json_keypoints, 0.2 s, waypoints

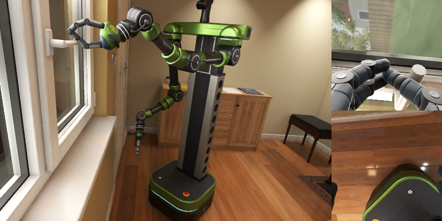R 353 -221 568, 8 0 -100, -69 -72 -6, 126, tips 0 -75 146, 12 74 147, -12 74 147. L 976 94 1351, 94 -35 2, 2 -1 -100, 0, tips 0 3 143, 12 -5 146, -12 -5 146. Camera 1334 778 1360, -75 -58 -32, -64 76 10
{"right": {"points": [342.6, -220.7, 687.9, 403.0, -168.0, 572.6, 302.1, -273.4, 564.1], "thumb": [0.0, -74.8, 145.6], "index": [11.5, 73.6, 146.7], "middle": [-11.5, 73.6, 146.7]}, "left": {"points": [863.6, 135.1, 1349.0, 976.4, 93.4, 1341.3, 976.0, 93.6, 1361.3], "thumb": [0.0, 3.0, 143.3], "index": [11.5, -4.6, 146.2], "middle": [-11.5, -4.6, 146.2]}}

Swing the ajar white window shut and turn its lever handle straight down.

{"right": {"points": [343.1, -220.7, 666.5, 403.5, -167.9, 551.2, 302.7, -273.2, 542.6]}, "left": {"points": [864.8, 133.3, 1346.9, 977.6, 91.8, 1339.4, 977.3, 92.0, 1359.4], "thumb": [0.0, 3.4, 143.6], "index": [11.5, -3.3, 146.0], "middle": [-11.5, -3.3, 146.0]}}
